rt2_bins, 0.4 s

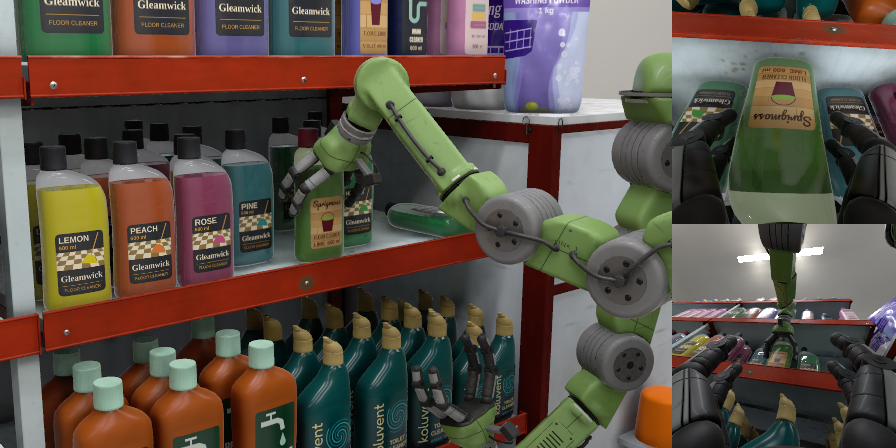R 409 -104 1007, 30 0 95, -65 -73 21, 104, tips 18 -60 147, 18 60 147, -18 60 147, -18 -60 147. L 637 -210 1247, 45 -44 -78, 69 72 -1, 103, tips 18 59 146, 18 -61 146, -18 -60 146, -18 60 146. Camera 448 1215 1482, 11 -98 -19, -99 -11 0

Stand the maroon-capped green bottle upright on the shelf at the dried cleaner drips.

0 128 128 128 128 128 128 45 128 128 128 128 128 128 128 128 128 128 128 128 99 156 133 128 128 128 48 128 128 128 128 128 128 128 128 128 128 128 128
